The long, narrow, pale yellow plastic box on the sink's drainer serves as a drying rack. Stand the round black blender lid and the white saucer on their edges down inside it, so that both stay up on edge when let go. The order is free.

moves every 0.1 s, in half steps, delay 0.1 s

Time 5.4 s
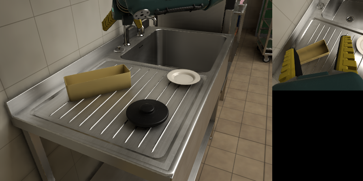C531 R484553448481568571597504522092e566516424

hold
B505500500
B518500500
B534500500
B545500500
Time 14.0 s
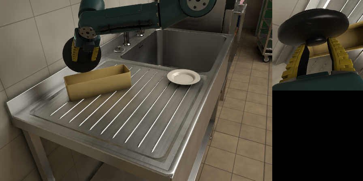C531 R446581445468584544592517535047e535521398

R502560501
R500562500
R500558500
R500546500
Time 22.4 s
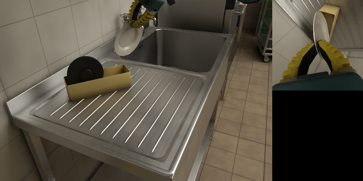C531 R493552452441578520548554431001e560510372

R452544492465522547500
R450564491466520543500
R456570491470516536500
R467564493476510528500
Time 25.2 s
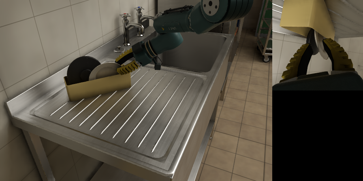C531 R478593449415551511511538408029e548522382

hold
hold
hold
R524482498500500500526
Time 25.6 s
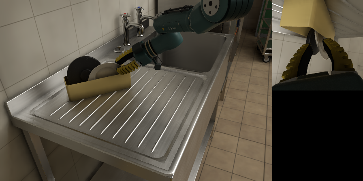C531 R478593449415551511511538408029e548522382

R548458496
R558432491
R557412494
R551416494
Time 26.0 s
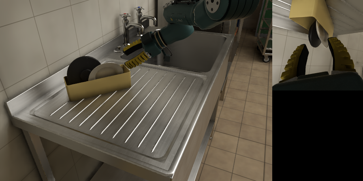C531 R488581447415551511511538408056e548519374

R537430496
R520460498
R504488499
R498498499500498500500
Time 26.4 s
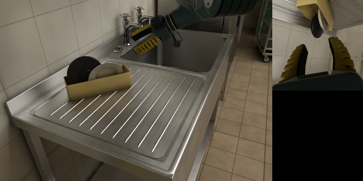C531 R495569446415551511511538408056e544515367

hold
hold
hold
hold
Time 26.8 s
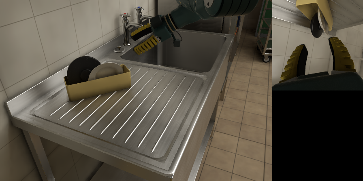C531 R495569446415551511511538408056e544515368

hold
hold
hold
hold
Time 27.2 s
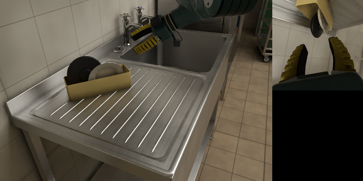C531 R495569446415551511511538408056e544515368

hold
hold
hold
hold
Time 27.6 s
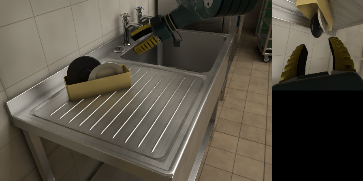C531 R495569446415551511511538408056e544515368

done
